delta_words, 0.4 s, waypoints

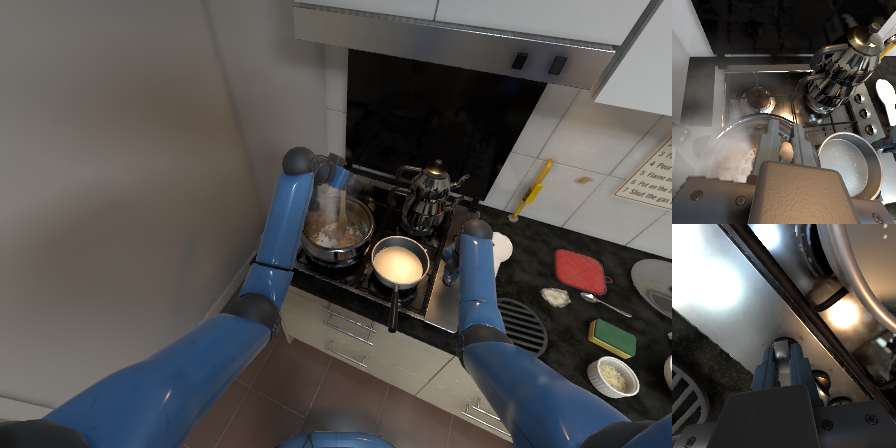R 358 824 472, 0 100 0, -57 0 82, 16. L 32 544 623, 48 66 58, 77 0 -64, 14. Base. Head 0 50. Camera 911, 0 77 64, 100 0 0

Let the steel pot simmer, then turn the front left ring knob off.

R left 1 away 1 tipaway 0 close 16 L left 11 away 21 tipaway 0 close 13 B500500500 E501500
